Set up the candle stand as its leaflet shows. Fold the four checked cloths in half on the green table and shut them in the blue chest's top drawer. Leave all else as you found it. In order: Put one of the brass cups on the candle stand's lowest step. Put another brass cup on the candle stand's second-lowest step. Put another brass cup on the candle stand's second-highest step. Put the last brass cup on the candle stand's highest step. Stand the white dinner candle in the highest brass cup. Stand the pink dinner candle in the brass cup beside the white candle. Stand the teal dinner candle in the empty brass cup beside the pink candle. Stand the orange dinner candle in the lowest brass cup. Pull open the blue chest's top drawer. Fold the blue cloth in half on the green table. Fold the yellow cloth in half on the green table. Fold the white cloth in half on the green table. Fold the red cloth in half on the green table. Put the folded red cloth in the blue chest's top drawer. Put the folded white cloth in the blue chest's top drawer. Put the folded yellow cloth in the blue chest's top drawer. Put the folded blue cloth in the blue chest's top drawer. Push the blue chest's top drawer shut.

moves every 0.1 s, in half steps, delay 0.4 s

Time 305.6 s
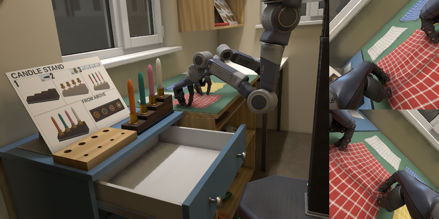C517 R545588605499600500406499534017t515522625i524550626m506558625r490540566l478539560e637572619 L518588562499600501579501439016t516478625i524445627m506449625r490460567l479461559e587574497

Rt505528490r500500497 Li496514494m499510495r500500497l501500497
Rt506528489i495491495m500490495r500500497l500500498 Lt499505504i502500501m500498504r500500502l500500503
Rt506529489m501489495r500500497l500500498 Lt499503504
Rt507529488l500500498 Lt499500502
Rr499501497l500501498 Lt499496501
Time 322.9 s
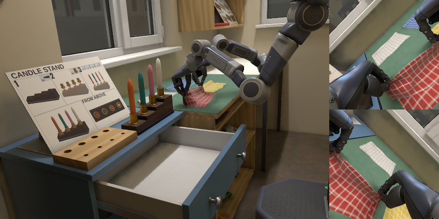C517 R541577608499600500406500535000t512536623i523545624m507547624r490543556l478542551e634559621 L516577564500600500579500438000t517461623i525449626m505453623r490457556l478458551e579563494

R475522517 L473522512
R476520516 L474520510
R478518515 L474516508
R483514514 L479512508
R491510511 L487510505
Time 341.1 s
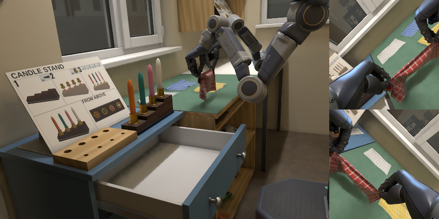C517 R558554598499600500406499535000t516541625i524551626m505547624r490543556l478542551e630555624 L534554554500600501579501439000t521457624i529448626m506455624r490457556l478458551e576561493

R515498491 L515500491
hold
R503500499
hold
hold
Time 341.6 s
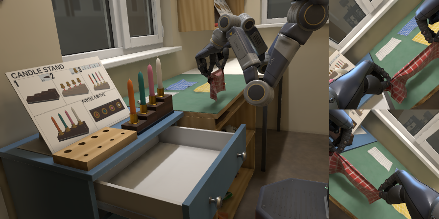C517 R568554593499600500406500535000t516541625i524551626m505547624r490543556l478542551e632557622 L544554549500600500579500439000t521457624i529448626m506455624r490457556l478458551e581565491

hold
hold
hold
hold
hold
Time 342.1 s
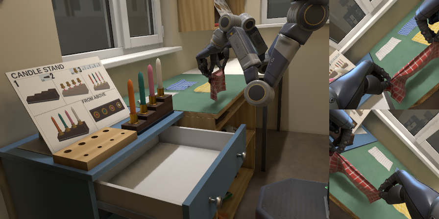C517 R568554592500600500406500535000t516541625i524551626m505547624r490543556l478542551e632558622 L544554548500600500579500439000t521457624i529448626m506455624r490457556l478458551e582565491

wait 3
B500502500
B499507500
B497515500
B496523500
B495532500
B494539500
B493546500
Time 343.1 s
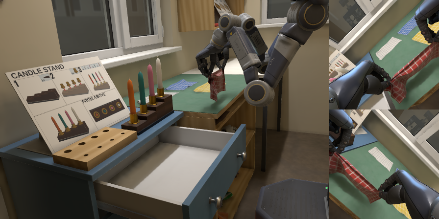C517 R568554591500600500406500534000t516541625i524551626m505547624r490543556l478542551e632558621 L543554547500600500579500439000t521457624i529448626m506455624r490457556l478458551e581565489

B492551500
B491557500
B490561500
B489564500
B489566500
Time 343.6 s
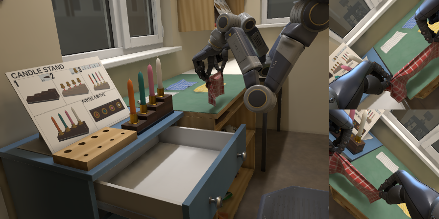C517 R562554573500600500406500534000t516541625i524551626m505547624r490543556l478542551e626557603 L538554529500600500579500439000t521457624i529448626m506455624r490457556l478458551e576565471

B490568499
B490568499
B489567500
B489565500
B490562500
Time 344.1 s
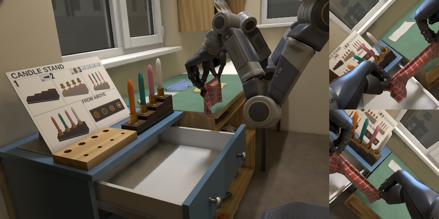C517 R552554536500600500406500535000t516541625i524551626m505547624r490543556l478542551e617558569 L527554492500600500579500439000t521457624i529448626m506455624r490457556l478458551e566565438

B491558500
B491553500
B492548500
B494541500
B495534500
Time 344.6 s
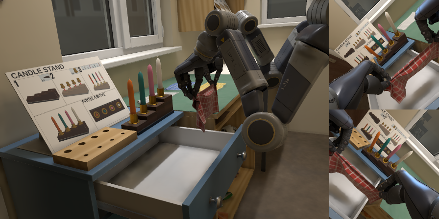C517 R541554501500600500406500535000t516541625i524551626m505547624r490543556l478542551e606558534 L517554457500600500579500439000t521457624i529448626m506455624r490457556l478458551e555565403

B496527500
B497519500
B498510500
hold
hold
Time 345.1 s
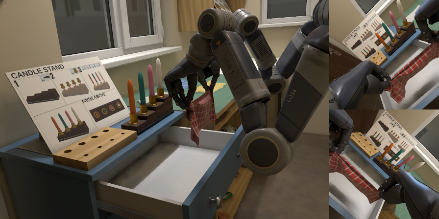C517 R534554478500600500406500535000t516541625i524551626m505547624r490543556l478542551e599558510 L510554435500600500579500439000t521457624i529448626m506455624r490457556l478458551e548565379

hold
hold
hold
hold
hold
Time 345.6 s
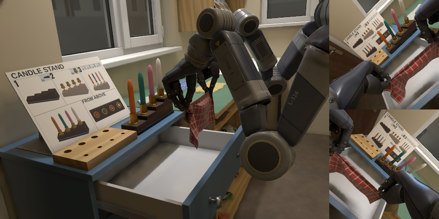C517 R533554475500600500406500535000t516541625i524551626m505547624r490543556l478542551e597558505 L509554432500600500579500438000t521457624i529448626m506455624r490457556l478458551e546565374

hold
hold
hold
hold
hold
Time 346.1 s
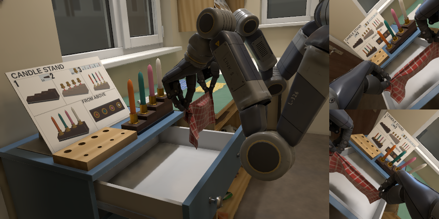C517 R533554475500600500406500535000t516541625i524551626m505547624r490543556l478542551e597558505 L509554431500600500579500439000t521457624i529448626m506455624r490457556l478458551e546565374

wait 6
R503504499 L503504499
R503510499 L503510499
R502520501 L500520500
R500530500 L500528500
R500538500 L501538498
R502542501 L501542498
R501542503 L500544500
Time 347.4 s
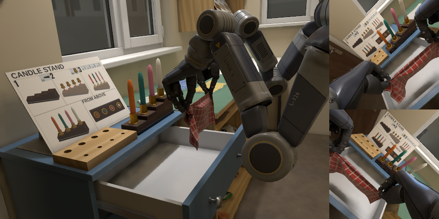C517 R533555475500600500406500535000t516541625i524551626m505547624r490543556l478542551e598558504 L509555431500600500579500439000t521457624i529448626m506455624r490457556l478458551e548566373

R501544503 L500544500
R500544500 L500544500
R500544500 L500544500
R501544503e534516487 L501544498
R501544503 L501544498
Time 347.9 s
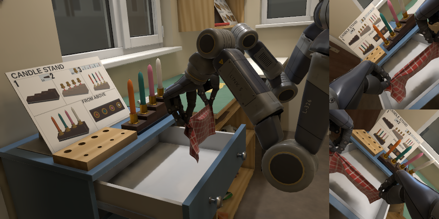C517 R533566475500600500406500535000t516541625i524551626m505547624r490543556l478542551e607564501 L508566431500600500579500439000t521457624i529448626m506455624r490457556l478458551e558571371

R501544503 L500542500
R502544501 L498542499
R500544500 L498544499
R499544502 L500544500
R498544504 L498544499
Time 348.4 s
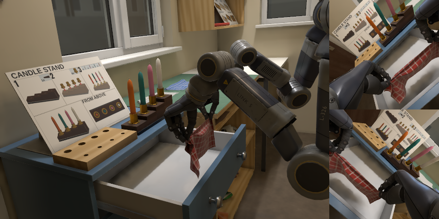C517 R532578475500600500406500535000t516541625i524551626m505547624r490543556l478542551e616569496 L508578432500600500579500438000t521457624i529448626m506455624r490457556l478458551e570574371

R496542505 L495542502
R487538510501498503500 L486538507501500503500
R478534515 L478532510
R473526517501500503500 L472526514501500503500
R468520519502502505500e485492524 L466520518503500503500
